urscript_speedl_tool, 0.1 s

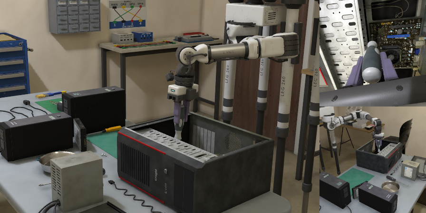R 80 501 1563, -7 100 -4, 67 7 74, 31. Base. Camera 731, 0 28 96, 100 -1 0

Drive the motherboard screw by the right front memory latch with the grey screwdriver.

speedl(in_tool([-0.008, -0.007, 0.000, 0.00, 0.01, 2.18]), a=5)
rq_move(205)
set_base([0.000, 0.000, 0.00])
